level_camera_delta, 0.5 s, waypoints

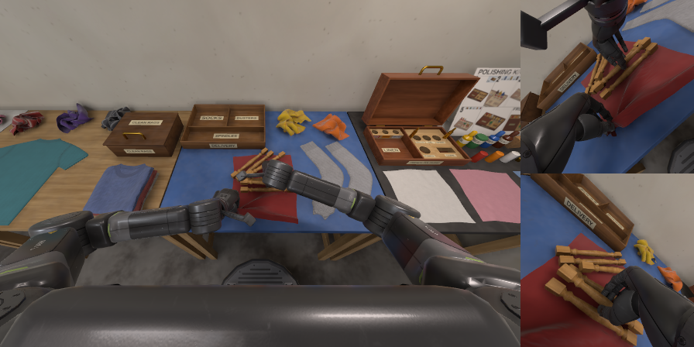R 28 586 375, 0 100 0, -5 0 100, 15, tips 15 31 125, 21 61 126, 4 61 125, -12 58 122, -28 56 109. L -95 589 254, 0 100 -1, -18 -1 -98, 0, tips 18 -47 125, 21 -61 126, 3 -46 125, -13 -47 122, -27 -49 109. Base. Head 0 54. Camera 624, 0 82 58, 100 0 0

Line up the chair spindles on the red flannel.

R500505500500500500485t499513496i500492498m500498499r500498498l500500500 L500500500500500500500t500479491i499514495m501505497r500500500l500500500 B500500500
